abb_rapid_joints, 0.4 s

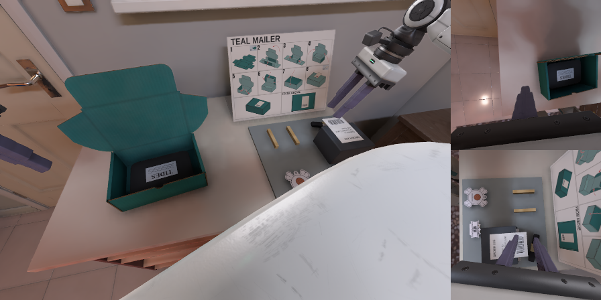R joints 109 101 -97 88 99 -96 -69, 331 -581 988, 14 20 -97, 85 -53 1, 41. L joints 109 41 -105 81 115 -84 26, 522 209 1020, -4 -21 -98, -20 -96 21, 0. Torso joints 370. Base. Head -31 52. Camera 134 -39 1333, 53 -32 -78, -51 -86 0
T_ROB_R: MoveAbsJ [109.4,101.1,-97.1,88.4,99.3,-96.3,-68.9], vmax, fine, tool0;
T_ROB_R: g_MoveTo 41.2;
T_ROB_L: MoveAbsJ [108.7,41.3,-105.0,80.9,115.2,-84.5,25.6], vmax, fine, tool0;
T_ROB_L: g_MoveTo 0.0;
Set_torso [370.0];
Set_base [0.0,0.0,0.0];
Set_head [-30.9,51.5];

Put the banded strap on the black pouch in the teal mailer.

T_ROB_R: MoveAbsJ [105.8,97.0,-97.8,63.7,101.6,-95.3,-85.7], vmax, fine, tool0;
T_ROB_L: MoveAbsJ [108.7,41.3,-105.0,80.8,115.2,-84.5,25.6], vmax, fine, tool0;
